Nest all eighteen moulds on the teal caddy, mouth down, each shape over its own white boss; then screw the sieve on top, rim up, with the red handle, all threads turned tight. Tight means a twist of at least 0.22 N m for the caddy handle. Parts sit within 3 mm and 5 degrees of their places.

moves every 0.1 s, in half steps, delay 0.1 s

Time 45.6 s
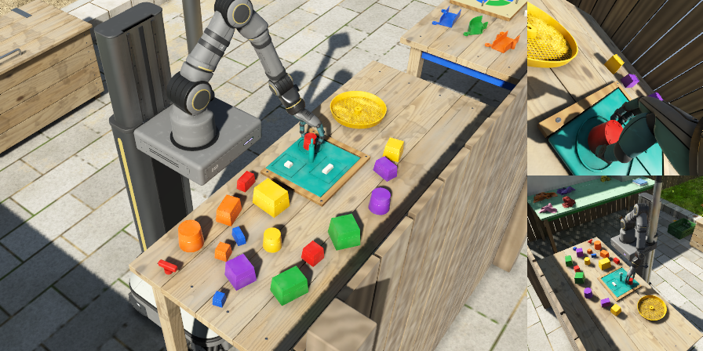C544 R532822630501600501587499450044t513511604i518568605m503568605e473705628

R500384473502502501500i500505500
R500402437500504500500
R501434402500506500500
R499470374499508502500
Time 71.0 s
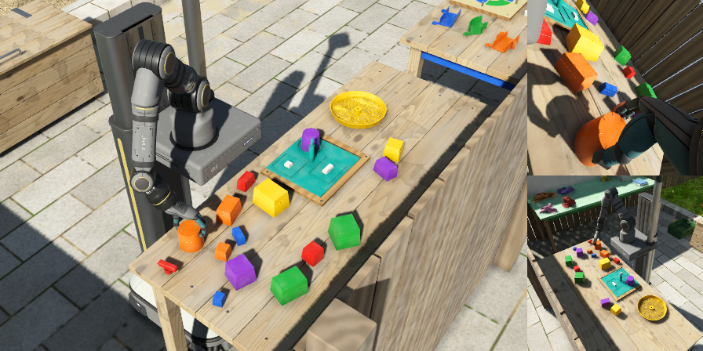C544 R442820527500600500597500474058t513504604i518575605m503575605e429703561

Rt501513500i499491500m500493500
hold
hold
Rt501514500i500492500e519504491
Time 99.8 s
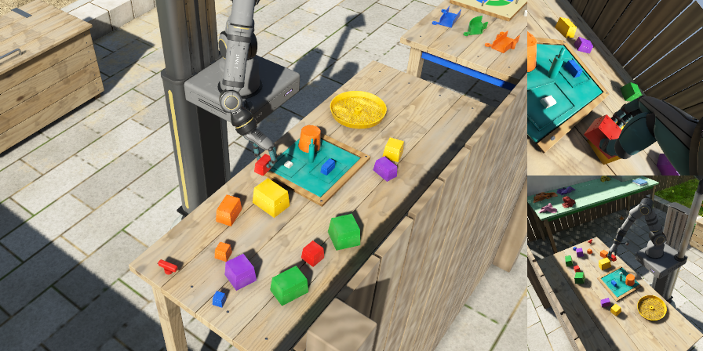C544 R497806582499600500583501444025t513521604i517559605m503559605e482695638

R639510503501506498500
R636512519
R632512539498506499500
R627512556
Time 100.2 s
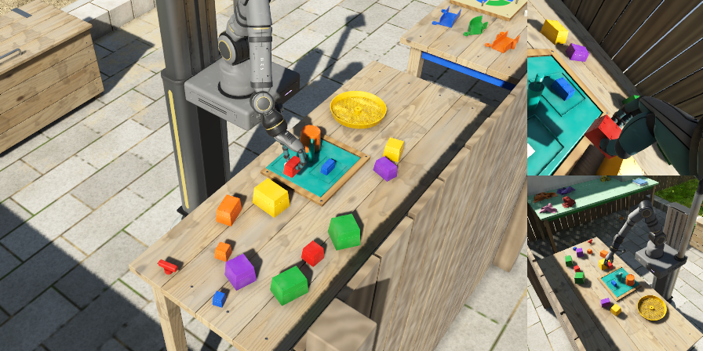C544 R519807583500600500581500442025t513521604i517559605m503559605e489696639

R618512572500506500500
R609512582
R590518576500504500500
R569524561501504498500
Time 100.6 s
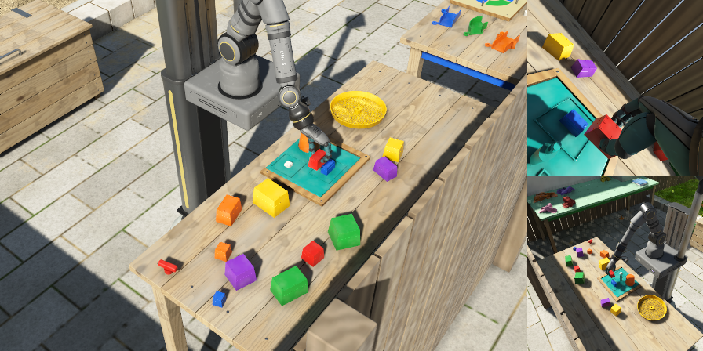C544 R537809594500600500580500440025t513521604i517559605m503559605e495696643

R543524538
R521518519e531512514
Re519506508
hold
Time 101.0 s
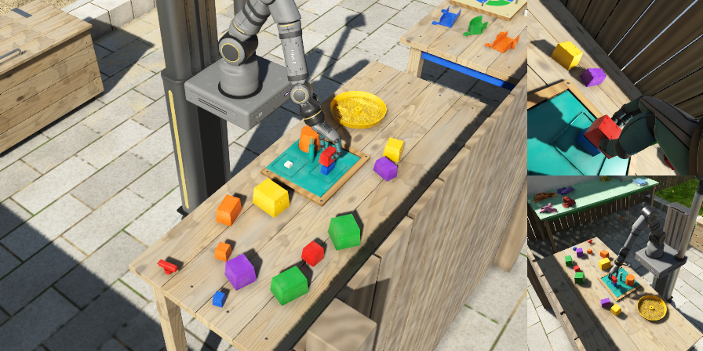C544 R544813600500600500579500439025t513521604i517559605m503559605e501698647

hold
hold
hold
R500510500502500501500
R500520500504502499500
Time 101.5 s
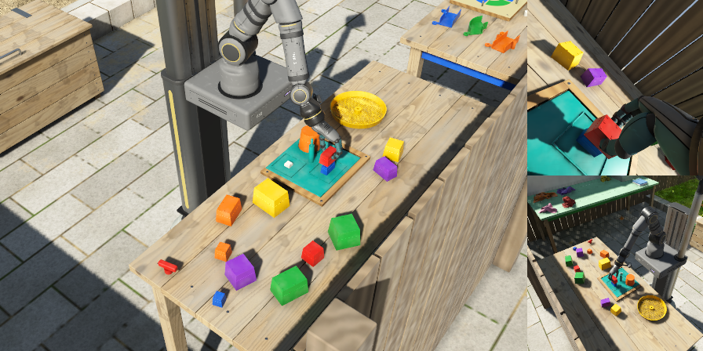C544 R545813600500600500579500439025t513521604i517559605m503559605e502698647

R501538498
R501552498
R500554500t500511498
R498546499t500508498i500494499m500497499
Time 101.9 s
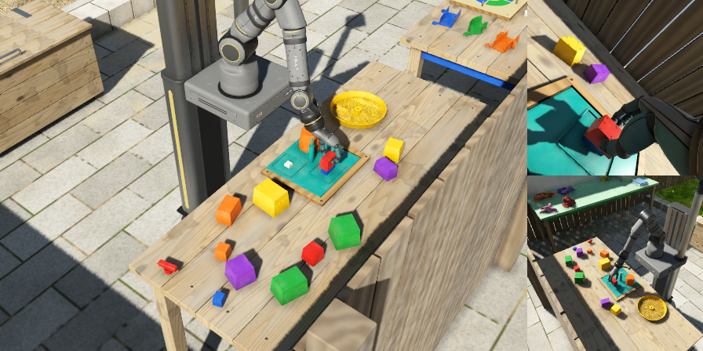C544 R545819600501600502578501438025t513521604i517559605m503559605e507701645

R498530499t500503500i500498500m500499500
Rt500499500i500501500m500501500
Rt500499500i500501500
Rt500498500i500502500m500502500
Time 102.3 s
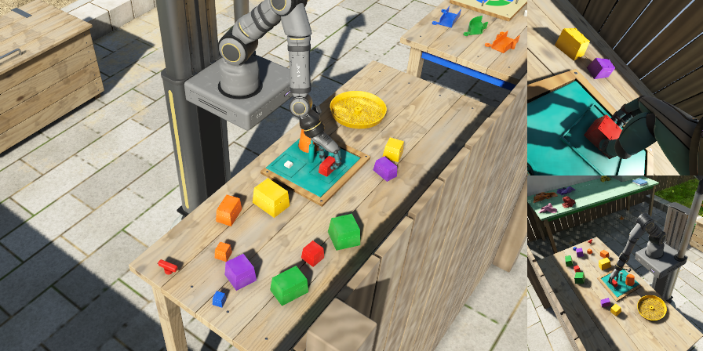C544 R545824601501600502578501438028t512519604i517560605m503560605e512705643

R501502498i500502500m500502500
Rm500502500
Rt501499500
Rt500498500i500501500
Rt500498500
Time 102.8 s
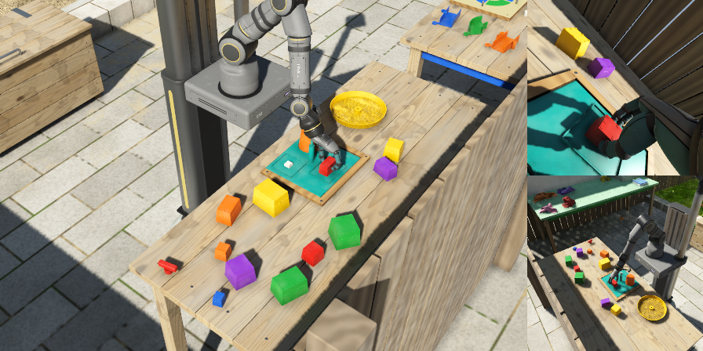C544 R545824600501600502578501438032t513517604i517562605m503563605e512706643

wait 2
R503470499500498500500t500497500i500502500m500502500
R508444500500494500500
R521428500500482500500t500494500i500506500m500506500
R536432499500470500500
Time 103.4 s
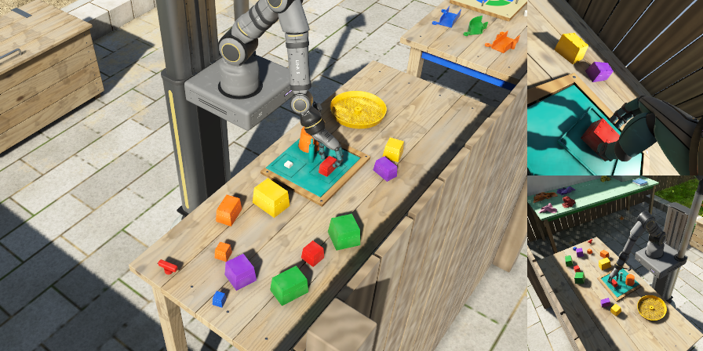C544 R545819601501600502579501439037t512514604i517564605m503564605e509703644

R547452496500460500500
R554474494498454499500
R558490495498452499500
R560498495498452499500
